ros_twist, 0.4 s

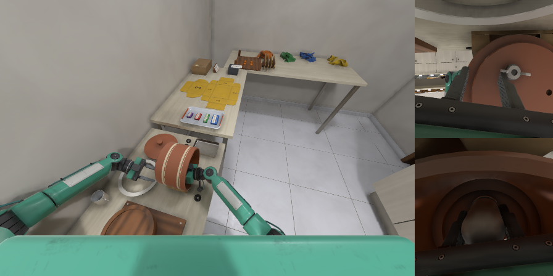R 499 183 81, 19 96 -19, -90 25 36, 49. L 475 280 89, -15 -90 -41, 95 -25 21, 46. Base. Head 0 48. Camera 132 2 770, 67 0 -74, 0 -100 0

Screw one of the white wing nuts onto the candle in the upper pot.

right_twist: {linear: {x: 0.000, y: 0.000, z: 0.000}, angular: {x: 0.00, y: 0.00, z: 0.00}}
right_gripper: {position: 0.039}
left_twist: {linear: {x: 0.011, y: -0.005, z: -0.047}, angular: {x: 0.10, y: 0.37, z: 0.01}}
left_gripper: {position: 0.046}
cmd_vel: {linear: {x: 0.000, y: 0.000}, angular: {z: 0.000}}
head: {pan: 0.00, tilt: 0.00}
